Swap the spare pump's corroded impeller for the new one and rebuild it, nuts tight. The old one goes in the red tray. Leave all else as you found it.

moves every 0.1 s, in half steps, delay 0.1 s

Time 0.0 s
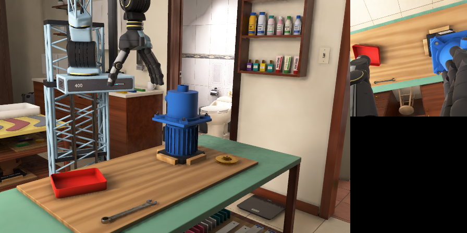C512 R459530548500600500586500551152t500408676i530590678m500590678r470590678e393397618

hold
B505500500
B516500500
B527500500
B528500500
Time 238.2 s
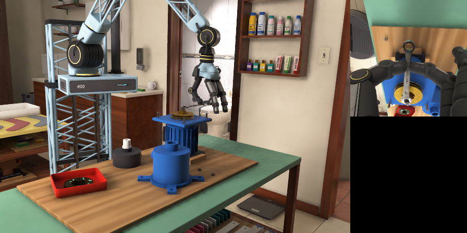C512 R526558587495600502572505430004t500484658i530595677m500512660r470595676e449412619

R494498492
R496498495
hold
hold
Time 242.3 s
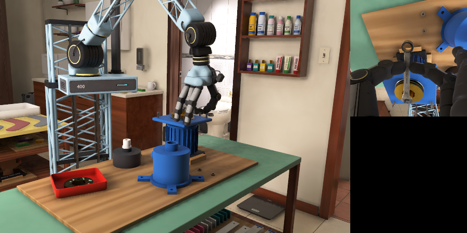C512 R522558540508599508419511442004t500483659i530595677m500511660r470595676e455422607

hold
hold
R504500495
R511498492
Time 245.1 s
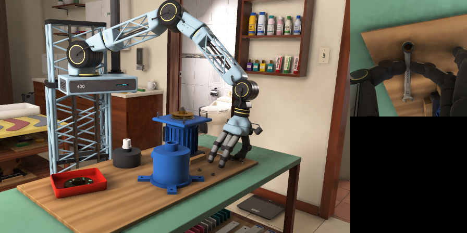C512 R556608555488599493420486442005t500484658i530595677m500512660r470595676e494467618

Rt500504498m500493496
R498500501t500501500i500499500m500497499r500500501
R498498501t500499500i500499501m500500499
Rm500501500r500499501
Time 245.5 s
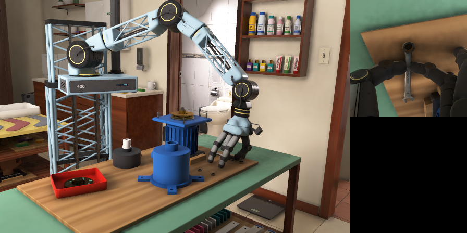C512 R556608555488599493420486442005t500484657i530596676m500513661r470596675e494467618

R499494498t500498500
R499484498t500498500m500502500
R496470498502498499500t500496500i500499500m500504500e490478493
R486450495502490499500i500513492m500505500r500515492e477454492
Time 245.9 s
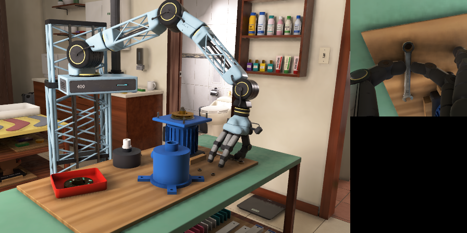C512 R555607555488599493420486442007t500483658i530596677m500513661r470595676e494466618

R473430490502480499500i500517491r500519489
R459416485502470499500i500517490r500520488
R448410481503462498500i500516489r500516489
R440410477503458498500i500508494r500512491
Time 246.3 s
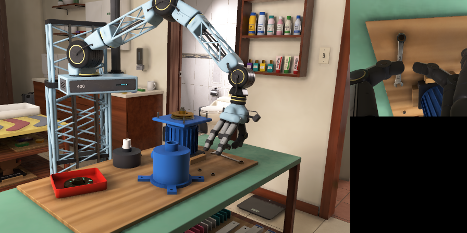C512 R551593553490599493428488432015t500480657i530612668m500518661r470611667e487453617

R439410478505458496500i500509493r500508493
R439412478503458498500i500505496r500505496
R437418479504458499500i500505495m500500499
R433430480504460499500i500505495
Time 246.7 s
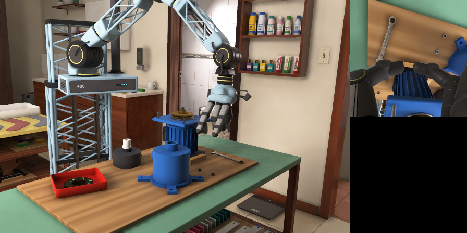C512 R538575548495600492452491413015t500480657i530620662m500518661r470623658e472435614

R426440481504462499500
R420452482504464499500
R415464483506466501500i500505496
R409478485506466501500
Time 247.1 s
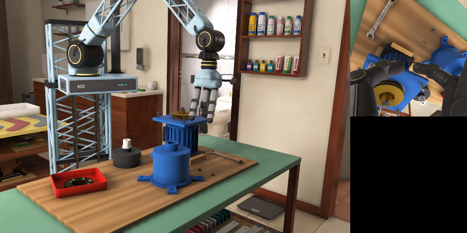C512 R523562545498600494478493403015t500480657i530620662m500518660r470625657e457421611

R403488487506468501500
R397498489504472499500i500504496
R396508490503474500500
R394520492503476500500
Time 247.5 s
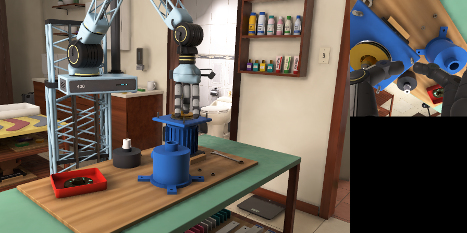C512 R504559542500600496502496400015t500480657i530623659m500518660r470624657e442413607

R396526495503478500500i500504496
R398530496503480500500
R399534498503482500500
R401540501501486502500
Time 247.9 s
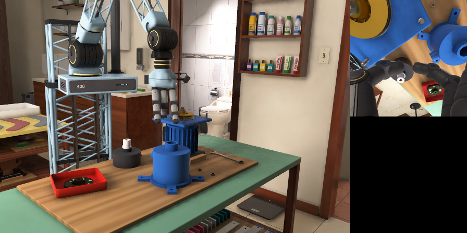C512 R482564541500600498519498402015t500480657i530622660m500518660r470624657e431409603

R404546502501490502500
R410548502501492502500
R417546502501492502500
R438536504501494502500
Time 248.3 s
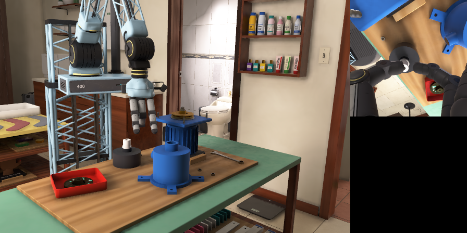C512 R462573542500600499527499404015t500480657i530622660m500518660r470624657e424409598

R461524504
R483510500
hold
hold
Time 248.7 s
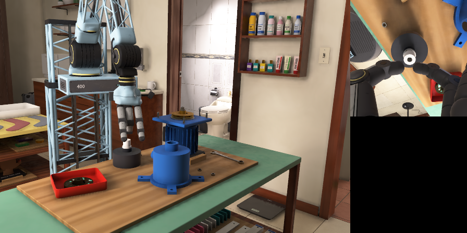C512 R452579542500600500530500405015t500480657i530622660m500518660r470624657e421411594

hold
R500500500t500500501i500503498m500500501
Rt500492509i500498502m500508508r500496504
Rt500472519i500487509m500530518r500486510
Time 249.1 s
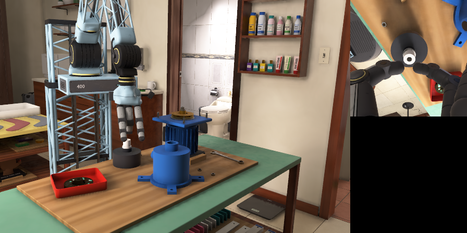C512 R452578542499600500530500405015t500480658i530622659m500518660r470624657e421411595

Rt500444520i500475516m500549519r500474517
Rt500441512i500476515m500558511r500475515
Rt500451502i500479511r500479512
Rr500488506
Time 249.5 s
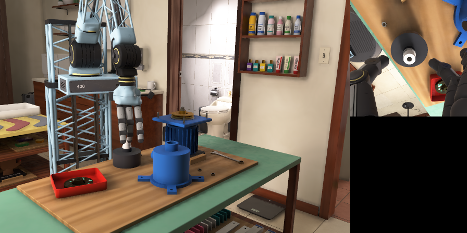C512 R452578542499600500530500405104t500436680i530603672m500563681r470603672e421411595

Rt500486496m500512497r500493503
hold
R500502500t500500499i500497500m500501499r500497500
R500516500t500504499i500494500m500494500r500495500
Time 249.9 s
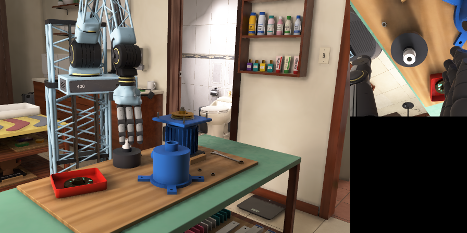C512 R452578542499600500530500405152t500409677i530591678m500588678r470591678e421411595

R500534500t500507500i500492500m500490500r500492500
R499558498t500510500i500491500m500489500r500490500
R499572498t500510500i500490500m500490500r500489500
R499576498t500509500i500490500m500496500r500491500
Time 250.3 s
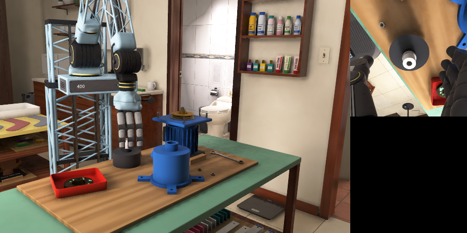C512 R452585542499600500530500405140t500415676i530582678m500579678r470582678e423415590

R499568498500498497500t500507500i500496500m500497500r500496500
R497552500t500501500i500501500m500501500r500501500
R499536498500500500500t500503501i500497500m500495500r500497500
R500518500t500497499i500499500m500499500r500499500
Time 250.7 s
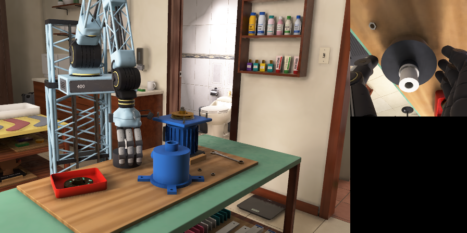C512 R452599542500600501531500405126t500424677i530575678m500574678r470574678e427424581

Rt500501499i500498500r500498500
Rt500505500i500498500m500498500r500498500
Rt500516502i500493501m500492501r500493501
Rt500502500i500498500m500499500r500498500
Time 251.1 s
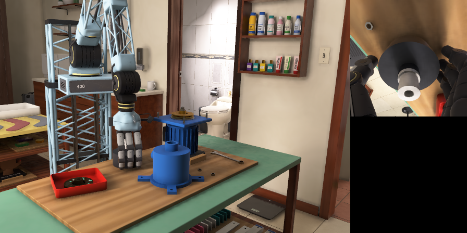C512 R452602542500600500530500405124t500424676i530573678m500572678r470573678e429426580

Rt500502499i500496500m500497500r500496500
R500500500i500497499m500498499r500498499
Rt500500498r500497499
Rt500502499i500496499m500496499r500496499
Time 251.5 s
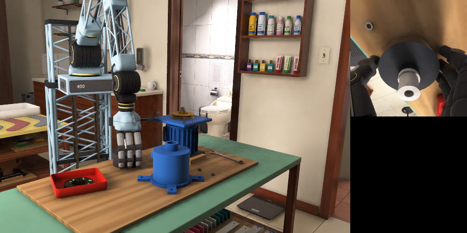C512 R452602542500600500530500405113t500430676i530567678m500566678r470567678e429426580

Rt500504500i500495500m500495500r500495500
Rt500504500i500495500m500495500r500495500
Rt500504500i500494500m500494500r500494500
Rt500504500i500495500m500500501r500495500
Rt500504500i500495500m500501500r500495500
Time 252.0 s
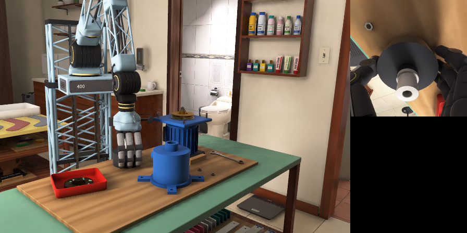C512 R452602542500600500530500405104t500434676i530560678m500561678r470560678e429426580

Rt500499500i500494500r500494500
hold
Ri500495500r500495500
Ri500495500r500495500
Ri500495500r500495500
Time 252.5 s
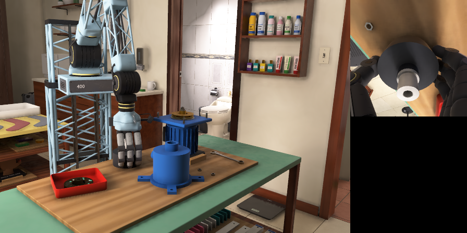C512 R452602542500600500530500405106t500433676i530553678m500562678r470554678e429426580

Ri500495500r500495500
Rt500511500i500498500m500496500r500498500
Rt500520500i500495500m500492500r500494500
Rt500527499i500491499m500488500r500491499
Ri500489499r500489499
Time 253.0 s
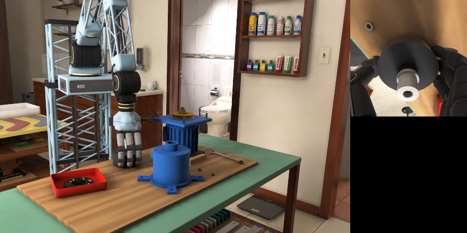C512 R452602542500600500530500405101t500436675i530552678m500561678r470552678e429426580

Rt500524499i500486499m500487500r500486499
R500494500
R500486500
R500470500
R503452500500502500500
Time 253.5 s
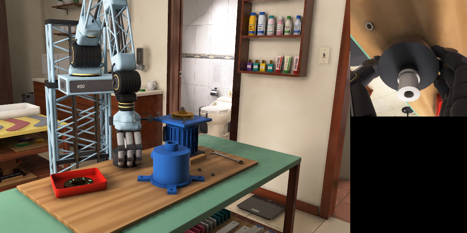C512 R452601542500600500530500405100t500437675i530552678m500561678r470552678e428425581

R511430502500510500500
R520414507500520500500e481448554
R533402508500530500500e485444566
R539396509500536500500e493448575
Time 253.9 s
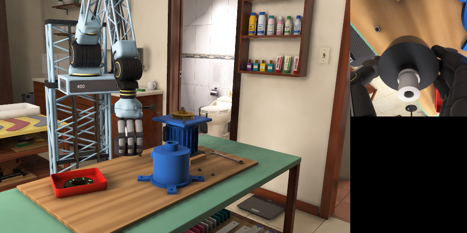C512 R454587542500600500523500403100t500437675i530552678m500561678r470552678e425416589

R544394509502540499500e500452577
R547396510502540499500e501458574
R551404512500540500500e503466568
R556416518501540502500
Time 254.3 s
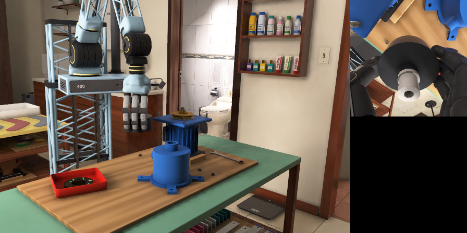C512 R463566544501600500496500400100t500437675i530552678m500561678r470552678e424406605

R563428525501540502500
R568440531501540502500
R576454538500538500500
R581466542500538500500
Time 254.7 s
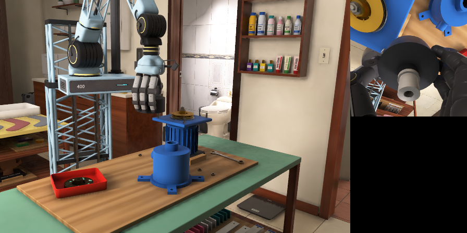C512 R476550549500600500467500406100t500437675i530552678m500561678r470552678e426401617

R589480549500538500500
R591492552502538499500
R585504551502532499500
R569514543500524500500
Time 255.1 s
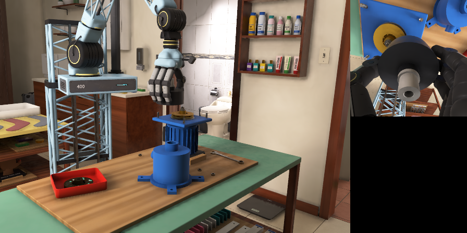C512 R494545558500600500442500419100t500437675i530552678m500561678r470552678e434401624

R539512526500512500500
R513504510
hold
hold
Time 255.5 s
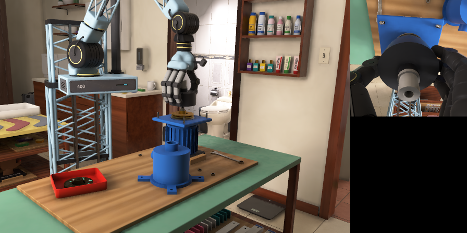C512 R504547565499600500433500426100t500437675i530552678m500561678r470552678e440404626

R502508499
R500518497
R502530496500500503500
R502536496
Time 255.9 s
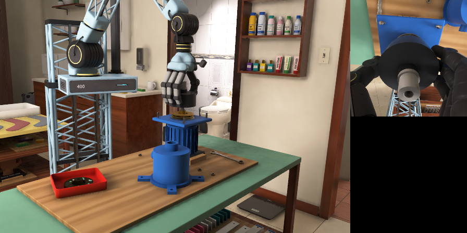C512 R504549564500600500433500425100t500437675i530552678m500561678r470552678e440404625

R503538498500500503500
R500532497
R500526500
R500522500
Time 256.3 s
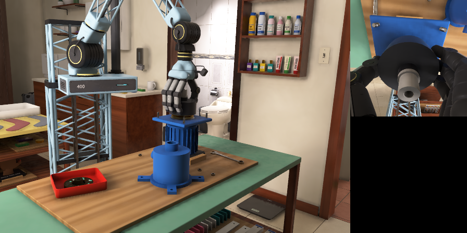C512 R504557564498600500433499426100t500437675i530552678m500561678r470552678e445408623

R500520500
R500516500
R498510501
hold
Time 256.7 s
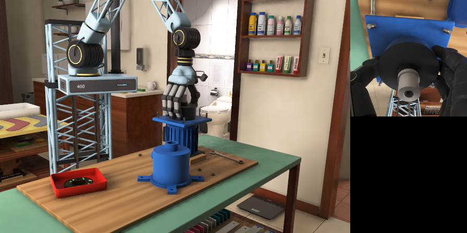C512 R504561564498600500433499425100t500437675i530552678m500561678r470552678e447410621

hold
Rt500518500i500490499m500490500r500490499
R500500500t500506500i500496500m500497500r500497500
Rt500499500i500501500m500501500r500501500
R500498500
Rt500499500i500501500m500501500r500501500
R500494500i500501500m500501500r500501500
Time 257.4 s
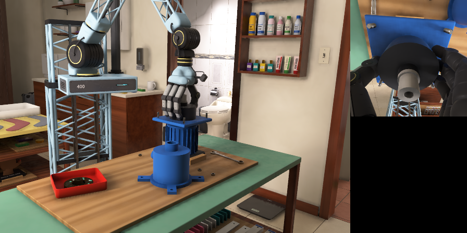C512 R504561564498600500433499425104t500435675i530553678m500562678r470554678e447410621

R499480498t500498500i500503500m500503500r500503500
R499462498t500495500i500509500m500506500r500509500
R498438501t500491500i500514500m500509500r500514500
R499422498t500490500i500515500m500511500r500515500
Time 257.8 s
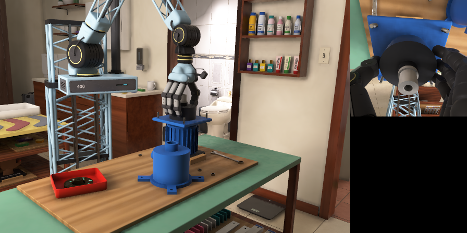C512 R504557564498600500433499426108t500433675i530556678m500565678r470557678e445408622

R500426487t500489501i500513500m500511500r500513500
R502444469t500490501i500512500m500511500r500512500
R502476436t500491501i500512500m500511500r500511500
R502504409t500491501i500512500m500508501r500511500
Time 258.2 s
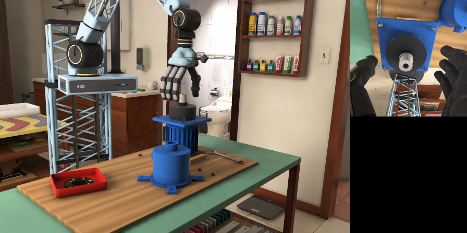C512 R504543561498600500433499426133t500422676i530573678m500578678r470574678e440404626

R497524395t500493500m500507500r500508500
R494532398500502497500m500503500
R490538406m500501500
R488544410m500499500
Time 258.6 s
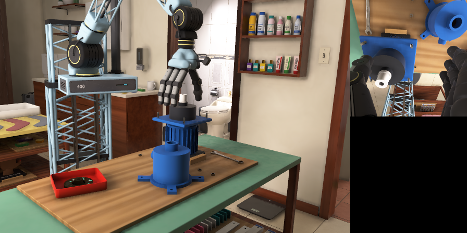C512 R504546541498600501433499426151t500413676i530585678m500588678r470585678e444411614

R484554412m500498500
R481560417
R477566422
R475572426498500497500
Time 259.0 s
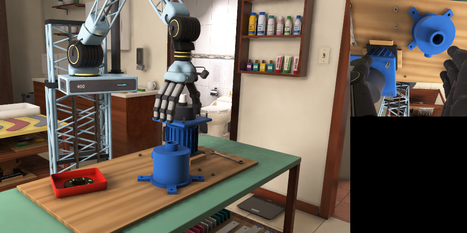C512 R501557523499600501433500426150t500412676i530585678m500586678r470585678e448421601

R476572431
R476568438
R481550454
R489532471
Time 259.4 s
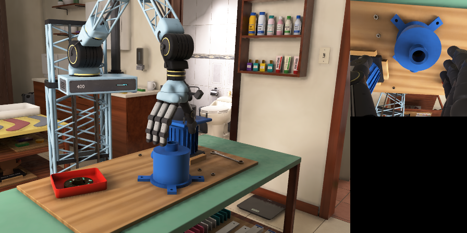C512 R496571508500600501433500426150t500412676i530585678m500586678r470585678e449432588

R495512486
R498504497
R500500500
hold
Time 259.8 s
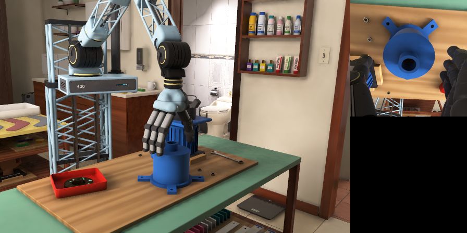C512 R494576504500600500433500426150t500412676i530585678m500586678r470585678e450435584

R500502500t500502500i500499500m500499500r500499500
R500516500t500505500i500495500m500496500r500496500
R498534501m500496500
R498552501t500504500i500496500m500496500r500496500
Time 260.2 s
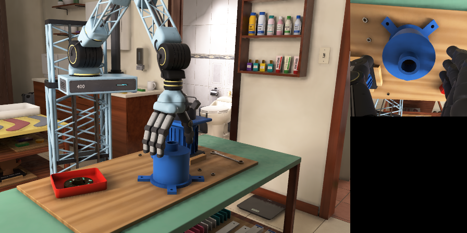C512 R494578504500600500433500426145t500415676i530582678m500583678r470583679e450436584

R500560500t500503500i500497500m500496500r500496500
R500552500t500501500i500501500m500501500r500501500
R500538500t500505502i500497501m500498501r500498501
R500518500t500499500i500499500m500500499r500500499
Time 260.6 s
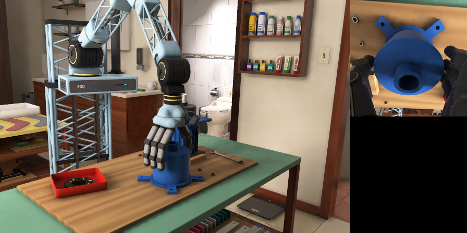C512 R494589504500600500433500426139t500418676i530580678m500580678r470580679e452442581

R500506500t500501500i500499500m500499500r500500499
Rt500508502i500497501m500496501r500497501
Rt500500499i500501499m500499500r500499500
Rt500502500i500499500m500498500r500497500
